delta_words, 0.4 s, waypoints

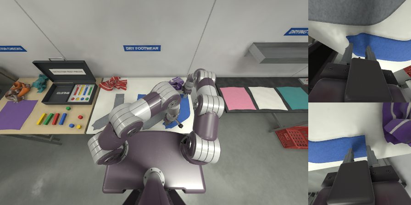R 285 803 544, 0 100 1, 4 -1 100, 40. L 119 804 271, -1 100 -1, 86 1 51, 40. Base. Head 0 60. Camera 1692, 0 87 50, 100 0 0

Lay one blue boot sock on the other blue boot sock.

R left 2 down 12 near 10 tipaway 0 L right 2 down 14 away 2 tipaway 0 B501499500
